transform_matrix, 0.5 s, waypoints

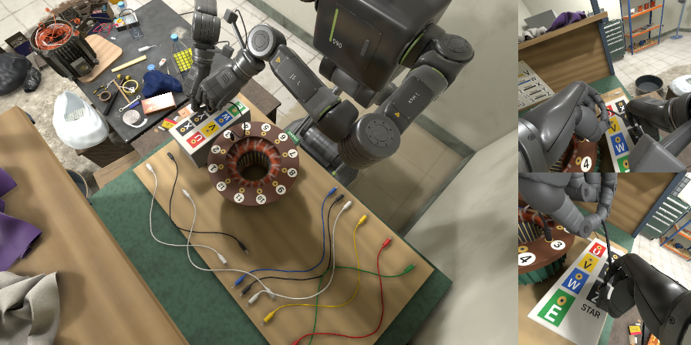R 485 -196 138, -2 27 -96, 100 8 0, 5, tips 17 31 106, 18 59 108, 6 43 68, -10 41 61, -22 40 55. L 497 -142 247, 16 -38 -91, -98 0 -17, 0, tips 18 -42 106, 19 -51 107, 7 -45 63, -10 -43 56, -22 -42 51. Base. Camera 688 290 832, -23 -29 -93, -74 67 -2
right matrix: -0.081 0.996 -0.024 0.485 0.958 0.084 0.273 -0.196 0.274 -0.001 -0.962 0.138; gripper: 0.005; thumb: 0.017 0.031 0.106; index: 0.018 0.059 0.108; middle: 0.006 0.043 0.068; ring: -0.010 0.041 0.061; little: -0.022 0.040 0.055
left matrix: -0.064 -0.985 0.160 0.497 -0.926 -0.001 -0.377 -0.142 0.371 -0.173 -0.912 0.247; gripper: 0.000; thumb: 0.018 -0.042 0.106; index: 0.019 -0.051 0.107; middle: 0.007 -0.045 0.063; ring: -0.010 -0.043 0.056; little: -0.022 -0.042 0.051
base: 0.000 0.000 0.000

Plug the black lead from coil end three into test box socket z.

right matrix: -0.081 0.996 -0.022 0.485 0.958 0.084 0.273 -0.197 0.274 0.001 -0.962 0.139; gripper: 0.015; thumb: 0.017 0.026 0.106; index: 0.017 0.067 0.107; middle: 0.006 0.044 0.074; ring: -0.010 0.040 0.065; little: -0.021 0.039 0.058
left thumb: 0.020 -0.056 0.096; index: 0.022 -0.037 0.097; little: -0.021 -0.041 0.052
